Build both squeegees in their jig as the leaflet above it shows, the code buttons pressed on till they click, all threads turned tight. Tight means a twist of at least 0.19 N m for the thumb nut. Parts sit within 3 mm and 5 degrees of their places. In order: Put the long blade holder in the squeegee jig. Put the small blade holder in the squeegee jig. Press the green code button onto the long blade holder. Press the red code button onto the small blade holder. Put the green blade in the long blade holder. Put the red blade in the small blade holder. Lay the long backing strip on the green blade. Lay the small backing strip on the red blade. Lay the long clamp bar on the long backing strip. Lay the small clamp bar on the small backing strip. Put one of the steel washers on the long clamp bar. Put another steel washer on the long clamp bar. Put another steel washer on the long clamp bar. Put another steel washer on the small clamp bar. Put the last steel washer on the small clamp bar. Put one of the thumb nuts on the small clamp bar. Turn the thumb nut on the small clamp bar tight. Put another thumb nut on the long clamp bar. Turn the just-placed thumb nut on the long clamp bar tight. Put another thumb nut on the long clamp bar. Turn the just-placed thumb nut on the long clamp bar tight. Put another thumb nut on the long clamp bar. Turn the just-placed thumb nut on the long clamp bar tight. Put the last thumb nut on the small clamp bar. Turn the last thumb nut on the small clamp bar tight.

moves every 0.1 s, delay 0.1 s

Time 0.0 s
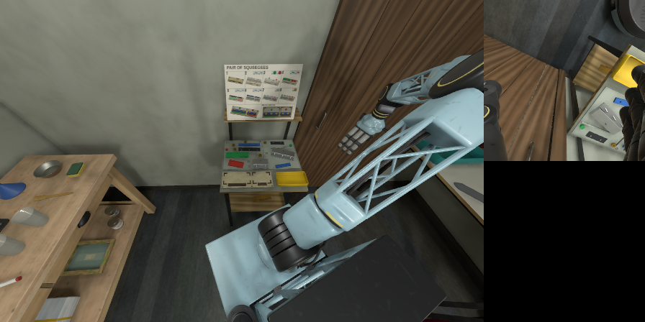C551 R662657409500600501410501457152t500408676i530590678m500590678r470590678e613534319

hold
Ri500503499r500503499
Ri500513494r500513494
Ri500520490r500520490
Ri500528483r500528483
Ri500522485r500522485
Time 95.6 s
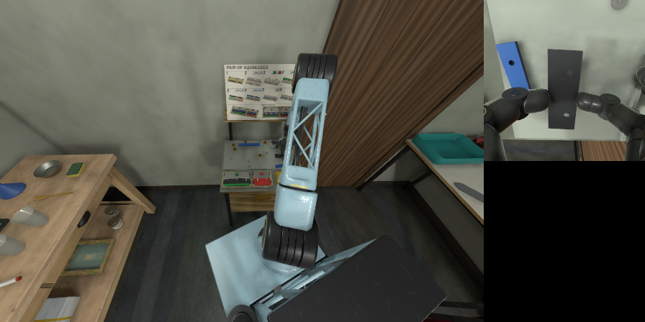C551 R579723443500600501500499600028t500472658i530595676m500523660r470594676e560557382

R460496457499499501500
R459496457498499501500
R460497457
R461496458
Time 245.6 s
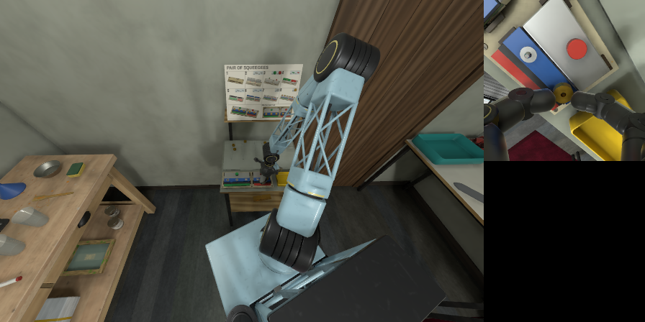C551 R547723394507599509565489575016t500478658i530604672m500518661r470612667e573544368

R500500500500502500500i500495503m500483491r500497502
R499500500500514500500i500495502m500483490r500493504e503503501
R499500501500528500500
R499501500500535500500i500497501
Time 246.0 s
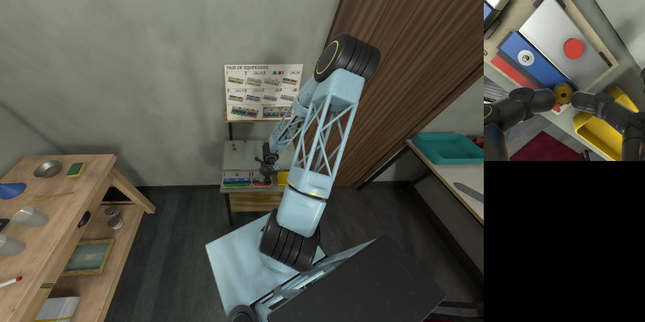C551 R546723394508599508570489571015t500478658i530599675m500518661r470609670e573545368

R499500501500536500500t500510495i500498501m500484491r500494503
R499500501500537500500t500509495m500485491r500494503
R500500501500535499500r500494503e500503503
R500500501500522499500m500485492r500495502
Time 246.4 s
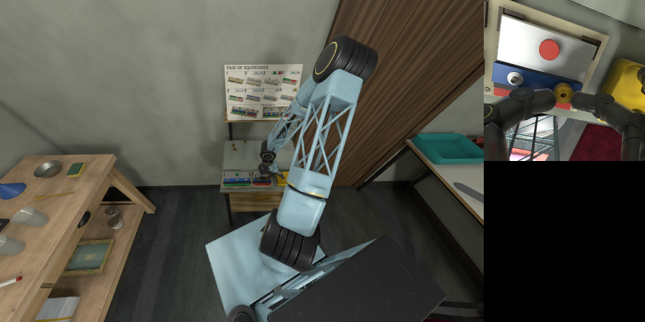C551 R546723394511599502597489522015t500479658i530595676m500517661r470599674e573546369

R500500501500509500500t500509496
Rr500497501
hold
R500501500500504500500
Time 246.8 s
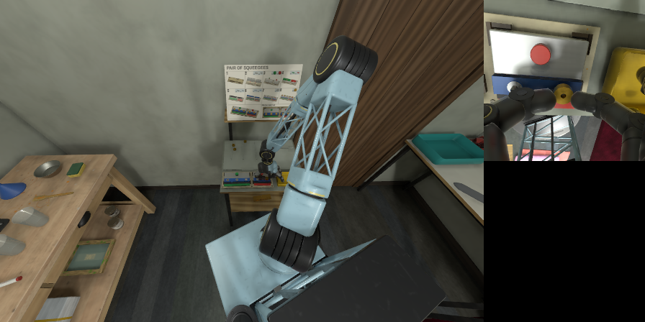C551 R546723394511599501599489509016t500478659i530595676m500518661r470595676e574546370

R500501500500520500500
R500501500500535500500
R500501501500528500500
R500501501500513499500
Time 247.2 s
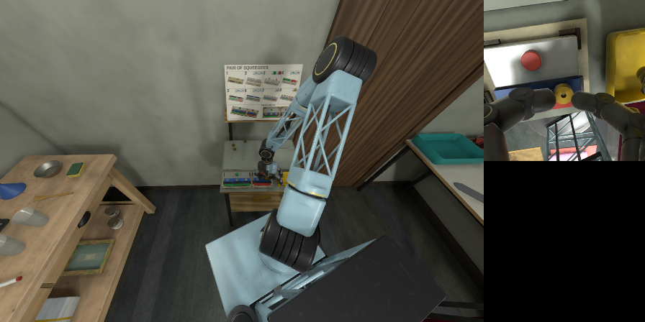C551 R546723394511599498597489479016t500478659i530595676m500518661r470594676e573547370

hold
hold
Rt500506497m500488494
Rt500502499m500496498
Rt500499500m500501500
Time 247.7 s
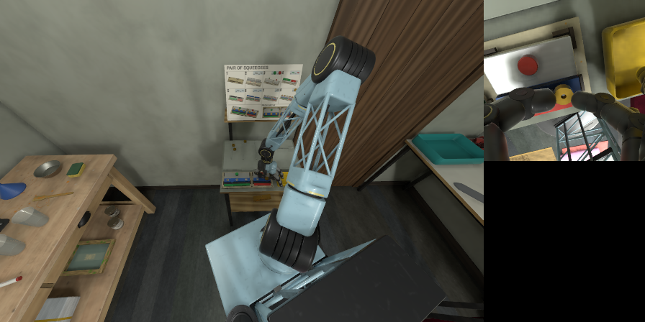C551 R546723394511599497596488474016t500478659i530595676m500518661r470594676e573547370

hold
Rt500498500m500501500
R500500499t500498500m500502500
Rt500496500m500504500
Rt500496500i500508496m500505500r500509496
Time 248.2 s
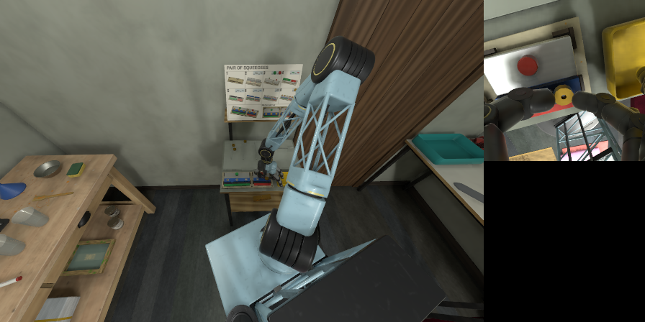C551 R546723394511599497596488474019t500477658i530595676m500519661r470594676e573547370

Rt500498500i500519490m500503499r500517491
Ri500520488r500517490
Ri500516489r500516489
Rt500501500i500511491r500514489
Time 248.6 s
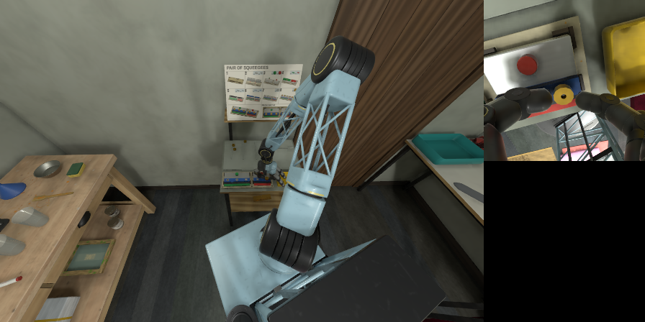C551 R546723394511599497596488474026t500474658i530611668m500523661r470608669e572547370

Ri500509493r500511492
Ri500506495r500507495
Rr500503497
R499498501500499501500i500501499r500501499
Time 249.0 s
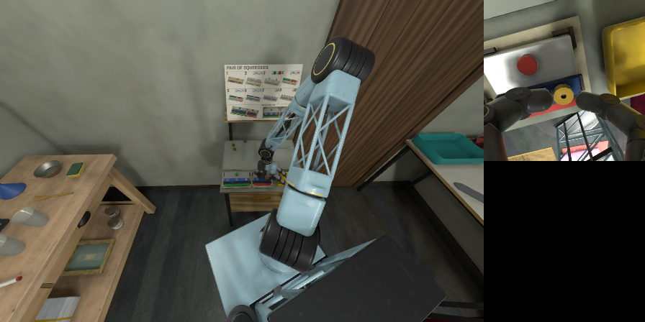C551 R546723394511599497596488474025t500475658i530623658m500523661r470624658e572547370

R496491504500496501500i500501499r500501499
R493485508500490501500m500499500r500504496
R485488518500477501500
R478496527500466501500r500503497
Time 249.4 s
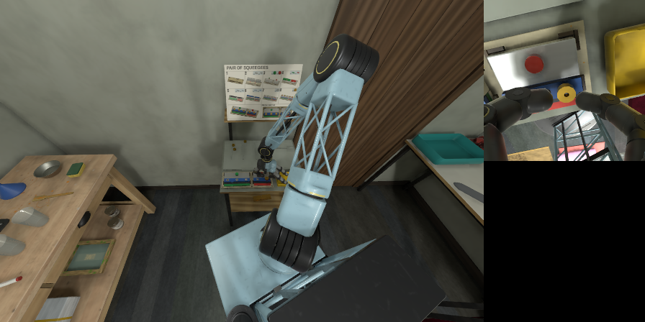C551 R544720395511599498597489480025t500475658i530624657m500523661r470622659e574545368

R473502534500459501500r500502498
R472502534500457501500
R472501534501456500500r500504496
R473502534502456500500
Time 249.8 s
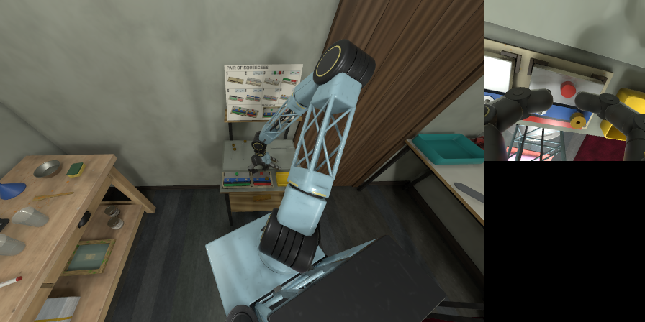C551 R534719408509600502594491533024t500475658i530624657m500522660r470621660e576550372

R472502535502456500500
R473502535502457499500
R473501535503457498500
R472501534503457497500
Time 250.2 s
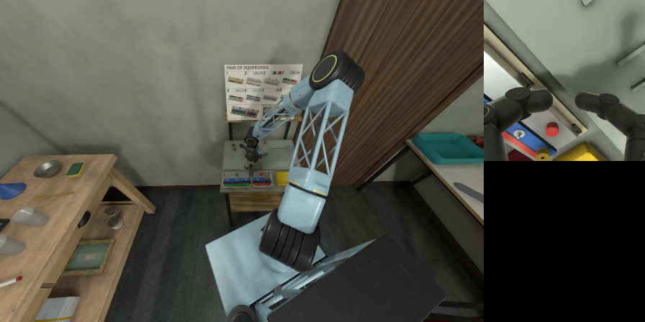C551 R523720422506599509556489582024t500475658i530624657m500522660r470622660e576558378

R472502534503456496500
R472502534503456495500
R473502534504457495500
R472501534504457495500
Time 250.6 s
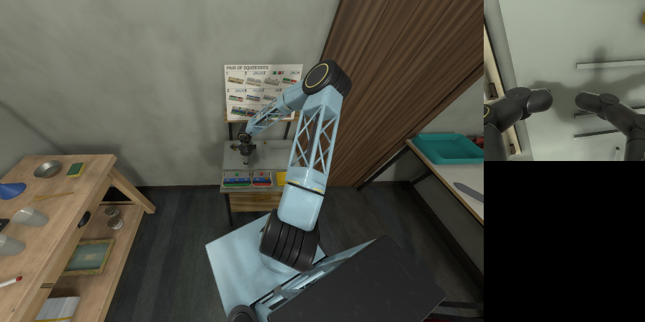C551 R511721436504599515496485599024t500475658i530624657m500522660r470622660e574566384

R474501534504458494500
R474501534505459493500
R473502532505460493500
R475501531505461492500
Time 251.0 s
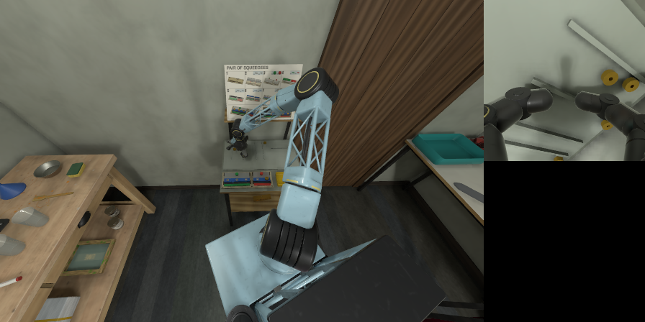C551 R500721451501598521439484578024t500475658i530624657m500522660r470622660e570574390

R480501525504468493500
R486500518503477495500
R492500509502488498500
hold
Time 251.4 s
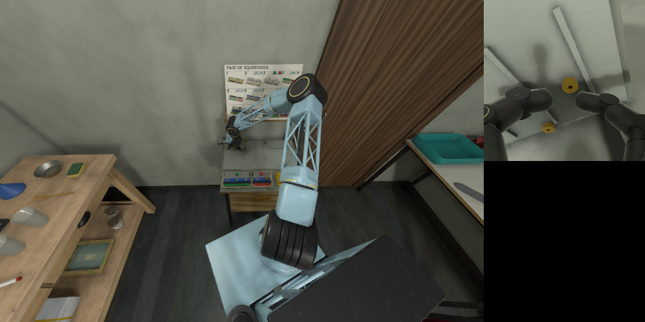C551 R492722461500597525410489542024t500475658i530624657m500522660r470622660e566581394

hold
hold
R500510503
R500519506
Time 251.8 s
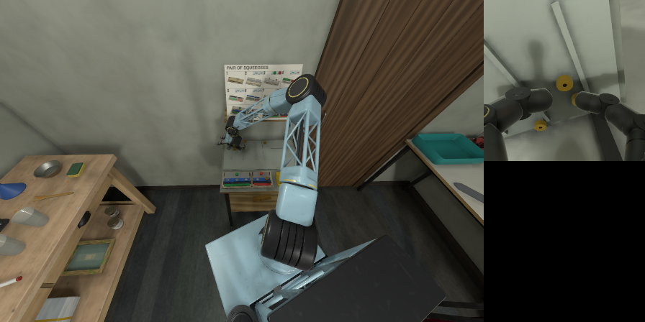C551 R491722462499596526408489538024t500475658i530624657m500522660r470622660e565581394

R499522507
R500517506
R500510503
hold
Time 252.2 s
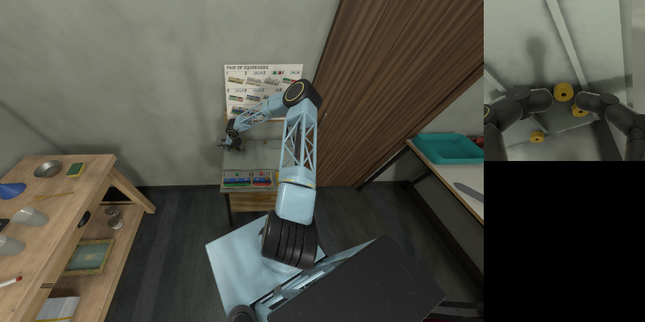C551 R491729465499597526408489538024t500475658i530624657m500522660r470622660e564587396

hold
R500499499t500502500m500498500r500503497
Rt500505500m500495500
Rm500495500
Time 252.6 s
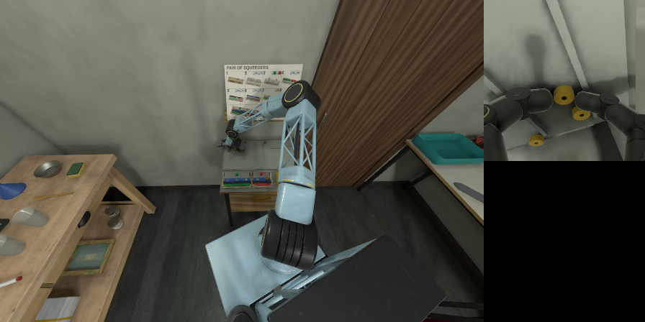C551 R491730465499596526408489538023t500475658i530624657m500522660r470621660e563588397

Rt500505500m500496500
Rt500500499m500498499
Rt500502498i500496503m500494497r500502498
R500500500i500493506r500499500
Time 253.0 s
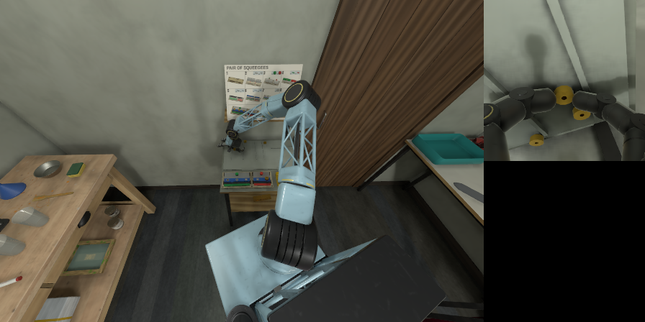C551 R491730465499596526408489538017t500478659i530624657m500519661r470621661e564588397

R500496500t500503498i500493506r500498501
R500492500i500494505m500494498r500499501
R500487499t500504498i500492506m500494497r500501500
R500486497t500505498i500492506m500493497r500500499
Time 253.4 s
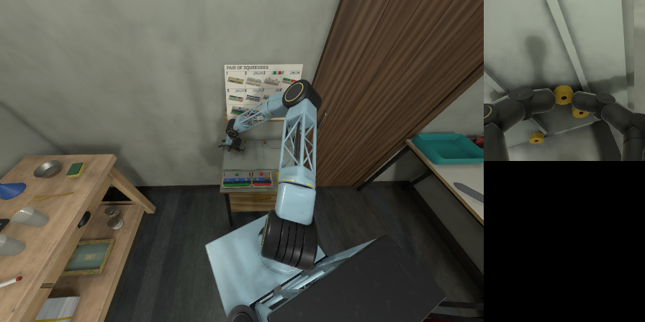C551 R491729465499596526408489538016t500478658i530617663m500518660r470614666e564586396

R500483496i500492505m500492496r500498501
R501483496t500506497i500493504m500491496r500493505
R501488497i500494504m500490495r500492505
Ri500492505r500492505
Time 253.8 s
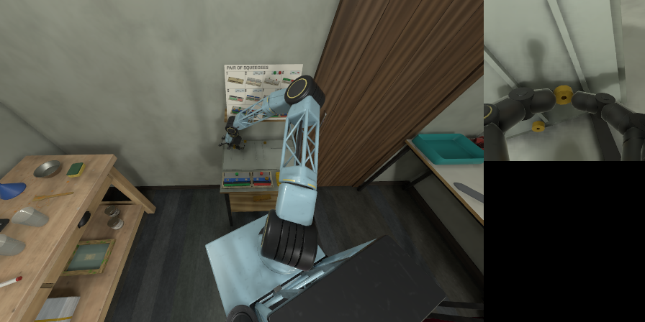C551 R491723464499596527408489538016t500478658i530608669m500518660r470614666e565581394

Ri500492504r500492504
Ri500495502r500492504
R500499498i500497501r500492504
R501499487500499500500i500496502r500493504
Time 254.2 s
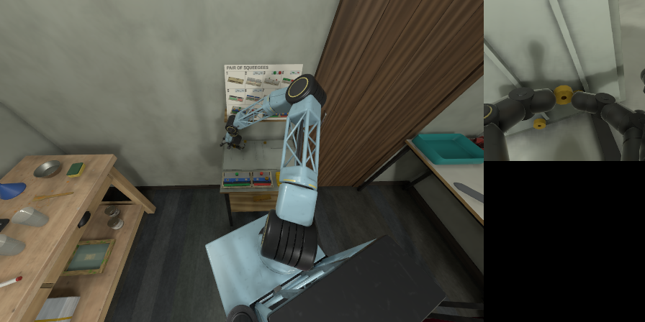C551 R491721463499596526408489538016t500478658i530599675m500518660r470602672e565581394

R503499472500497500500m500491496
R504498453501496501500r500497501e511480488
R506498440501495502500
R507497434500495502500
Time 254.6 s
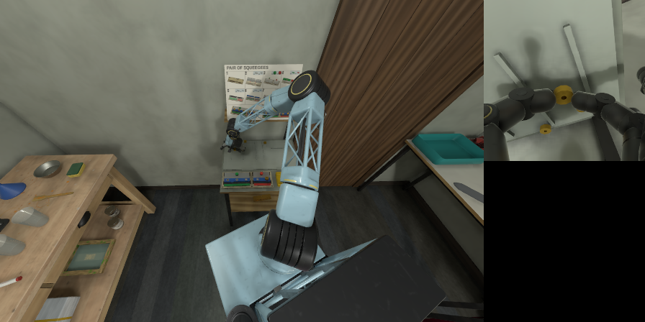C551 R492721453498596527407488535016t500478658i530595676m500518660r470596676e567576391

R507497432500494501500e511477484
R507498432500494501500e513482486
R507499432499494501500e515488488
R507498434499495501500e516492490
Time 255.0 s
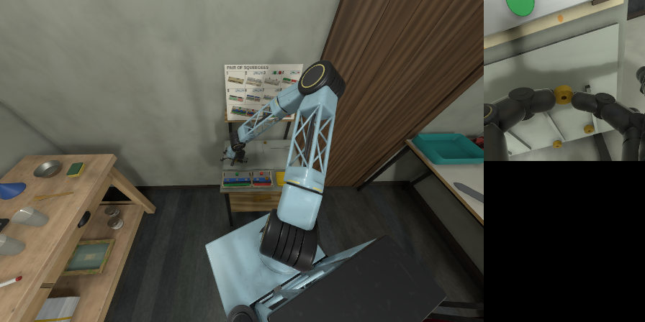C551 R495720425493596528405485527016t500478658i530595676m500518661r470595676e573566384

R506499437500495501500e516497492
R506499450500496501500e513499494
R503500465500497501500e509501497
R502500483e504501499
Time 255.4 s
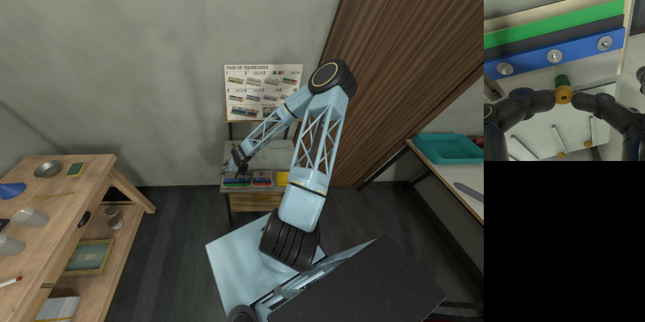C551 R497719403490595529404484521016t500478658i530595676m500518661r470595676e579564381

R500500494
hold
hold
R499503492
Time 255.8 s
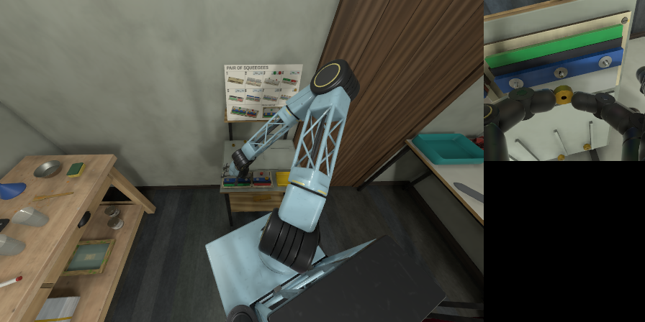C551 R498719396489595529403483519016t500478658i530595676m500518661r470595676e580565381

R497505486
R497507489e500511506
R499506498e501509504
R500504501499502499500e501507504
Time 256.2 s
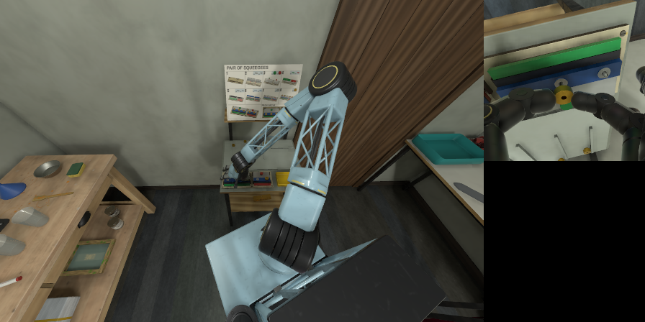C551 R497720393489595528403483519016t500478658i530595676m500518661r470595676e580567382

R500502501499505500500e499505503
R499502500500509500500
R500502500500512500500
R500501500500515500500e497510506
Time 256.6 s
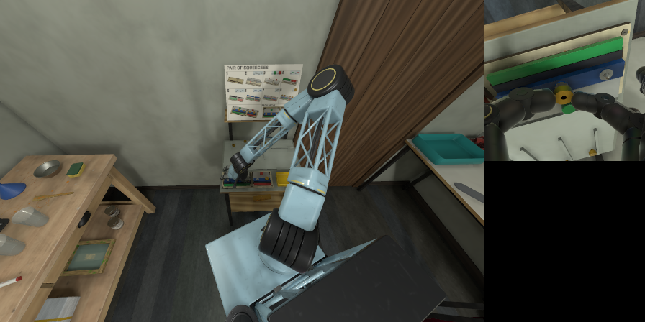C551 R497722393491595528405483526016t500478658i530595676m500518661r470595676e580570384

R499501500500515500500
R499501500500510500500
hold
hold
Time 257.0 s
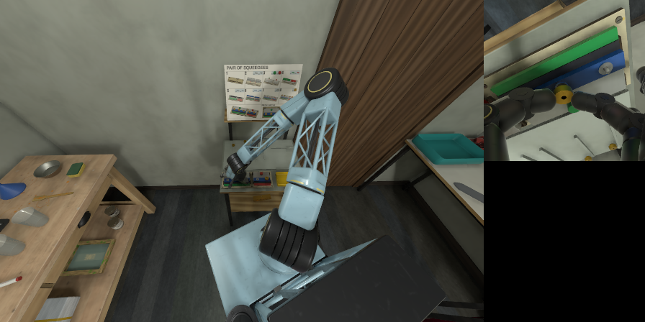C551 R497722393497595530411483543016t500478658i530595676m500518661r470595676e578573386

Rt500504498m500494497
Rt500501499m500498499
Rt500499500m500501500
hold
Rt500499500m500502500
Rt500498500
Rt500496500m500504500
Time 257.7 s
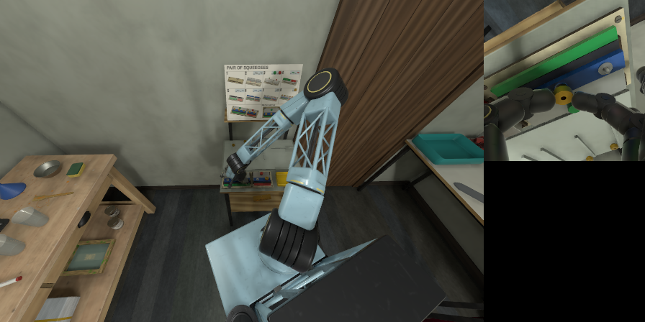C551 R497722393497595530412484544018t500477658i530595676m500519660r470595676e578573386

Rt500496500m500503500
Rt500498500i500509496m500503500r500509496
Rt500501500i500517491r500519490
Rt500501500i500521487r500520488
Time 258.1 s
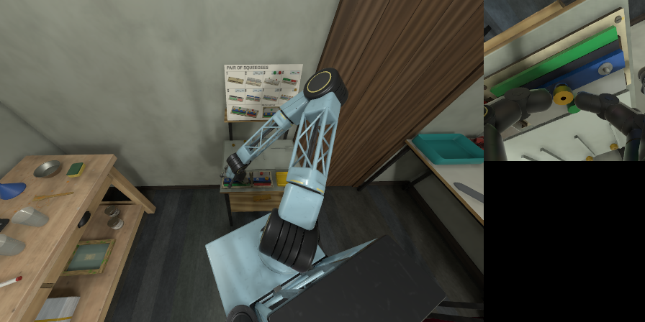C551 R497722393497595530411483544025t500474658i530600675m500522661r470600674e578573386

Ri500518487r500516489e490491499
Ri500512491r500512490e478481497
Ri500509493r500509493e471475496
Re470476495
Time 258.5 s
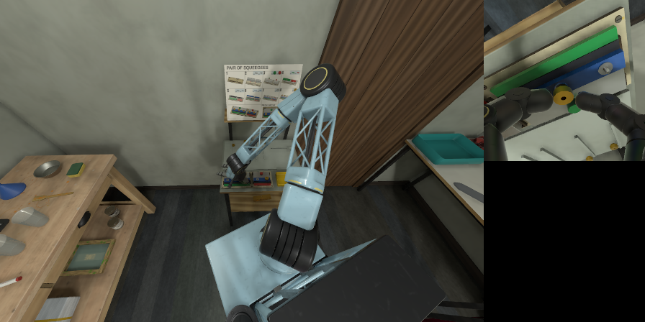C551 R497722393497595530412483544024t500475658i530621660m500523661r470620661e574569386

Rr500503498e470477495
R501500500i500501499e471479494
Re470480493
Re470482493
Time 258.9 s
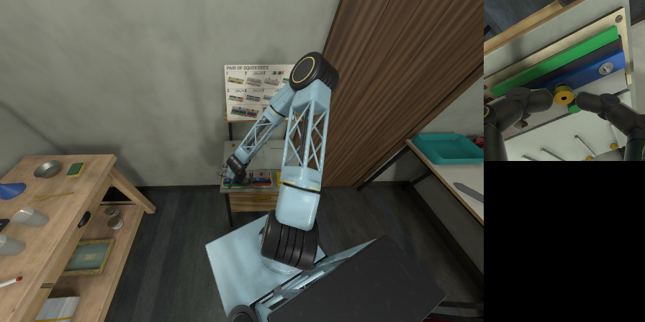C551 R497723393497595530412483544024t500475658i530624658m500523661r470625657e563560384

Re471483493
Ri500502498e471484493
Re471486493
Re472487493
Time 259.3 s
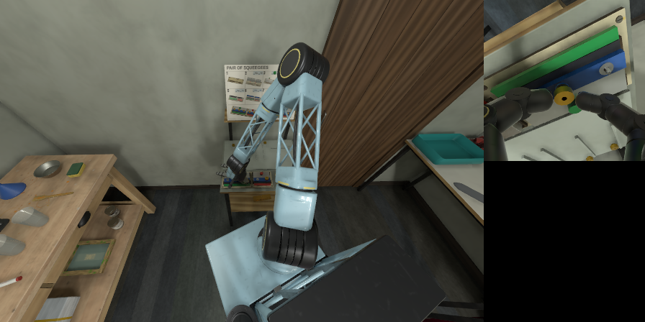C551 R497723393496595530412483543024t500475658i530623659m500523661r470624657e551553381

Re473488492
Re473489492
Re474490492
R500499500500500499500e475491492
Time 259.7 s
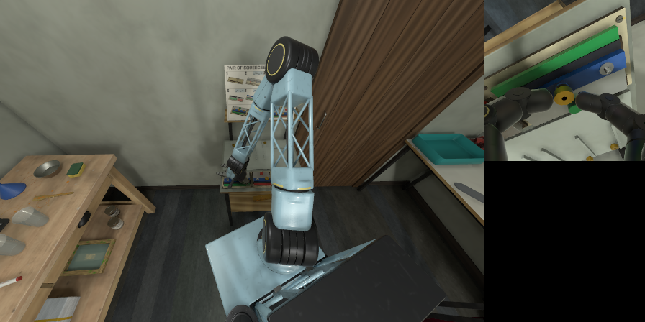C551 R497723393496595530412483543024t500475658i530623659m500523661r470624657e540549378

Re475492492
Re475493492
Re476493492
Re477494493
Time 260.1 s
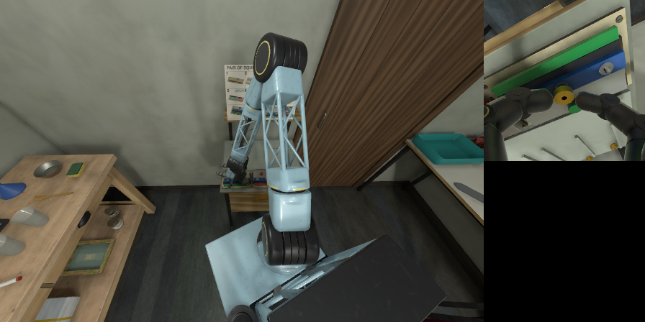C551 R497722393497595530411483543024t500475658i530623659m500523661r470624657e531545375

Re478495493
Re479496493
Re480496492
R500500500497494500500e487495493
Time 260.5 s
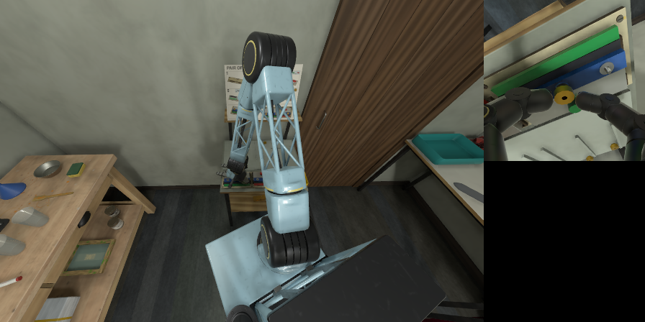C551 R497722393497595530411483543024t500475658i530623659m500523661r470624657e522543372

R500500501490479501500
R502499502484466501500
R503498502482461500500
R501498501484460499500
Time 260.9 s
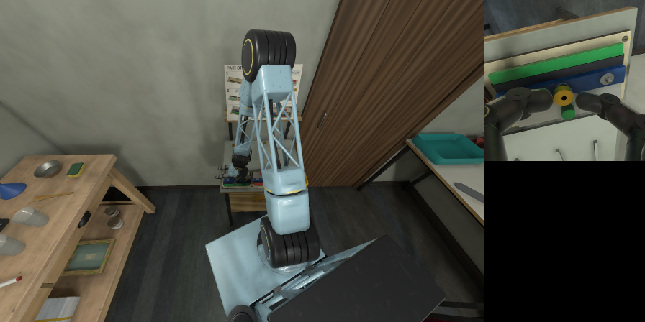C551 R496722393489599513402487514024t500475658i530623659m500523661r470624657e521541370

R500499501491460498500
R501500501497460499500
R500500500499460500500
R500500500499467500500
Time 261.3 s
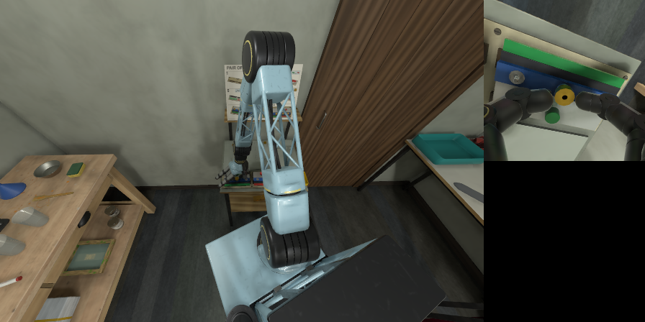C551 R497722393489599497407489466024t500475658i530623659m500523661r470624657e521542371

R499500500500481500500
hold
R500500499
hold
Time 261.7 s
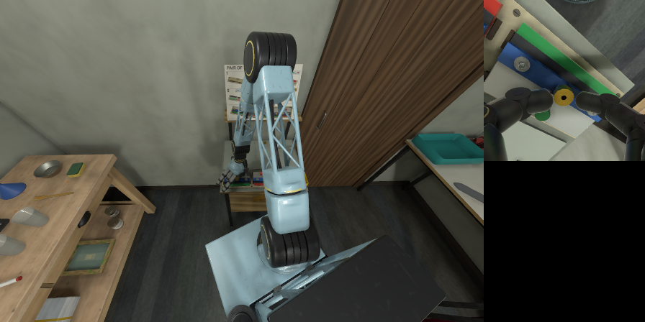C551 R497722393491599493422489439024t500475658i530623659m500523661r470624657e523542372

hold
R499500501
Rt500503500i500502498m500497500
R499501501t500505500m500494500
hold
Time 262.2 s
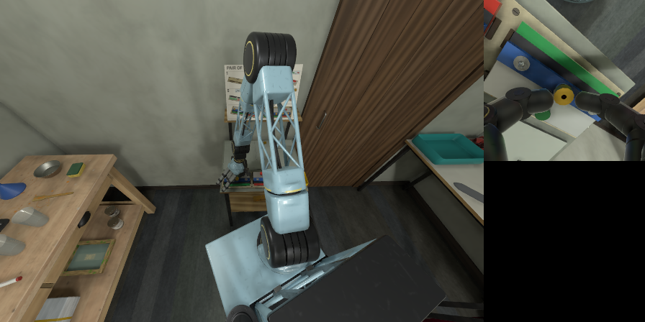C551 R496722393491599493421489439024t500475658i530623659m500523661r470624657e523542372

R500500500t500504500m500495500
Rt500501499i500502498m500496498
Rt500501498i500499500m500495496r500497502
R500500500500508500500t500503498i500499501m500493496r500496504
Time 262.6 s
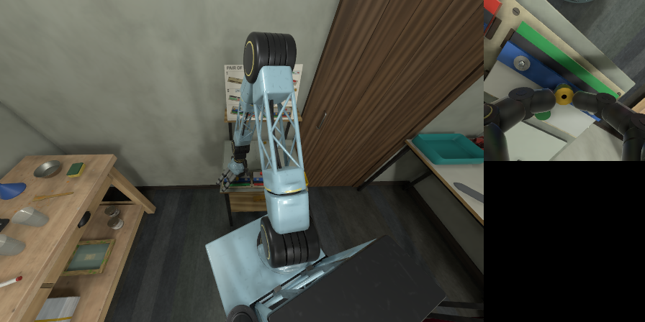C551 R496722393491599493421489439017t500478659i530622660m500519661r470624657e522543372

R500499500500526500500i500499501r500496503
R500499500500542500500i500500499r500493505
R500499500500550500500t500505498i500499501m500493497r500494505
R500499500500551500500i500497502r500492506
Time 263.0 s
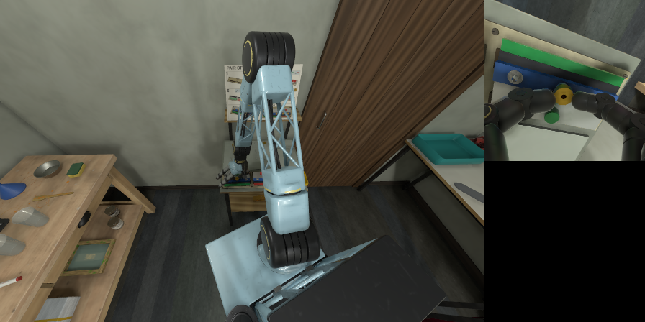C551 R496722393489599497403489476017t500478658i530618663m500518660r470617663e522542371

R501499500500550500500t500506497i500493505m500492496r500492505
R501499500500550500500i500496503m500490495r500495504
R500500500500550500500t500506497i500499500r500494504
R500500500500550500500t500507496i500502498m500489494r500494504
